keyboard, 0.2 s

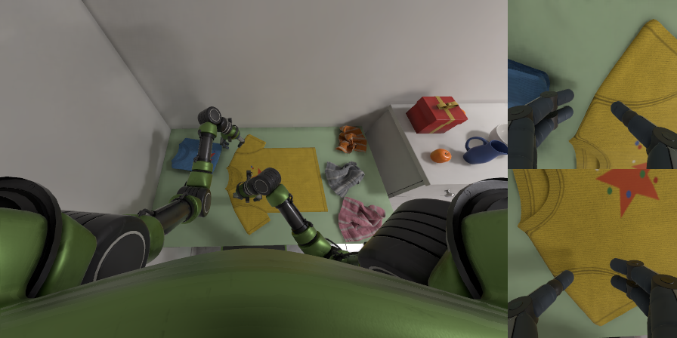R -25 751 218, 0 100 5, 100 0 3, 44, tips 0 -32 146, 12 30 146, -12 30 146. L -110 760 506, 1 100 6, 100 0 -2, 45, tips 0 32 146, 12 -31 147, -12 -31 147. Base. Head 0 64. Camera 1603, 0 90 43, 100 0 0

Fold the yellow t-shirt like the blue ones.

R> a18 f8 s19 k1 L> d22 f3 w4 k2 x1
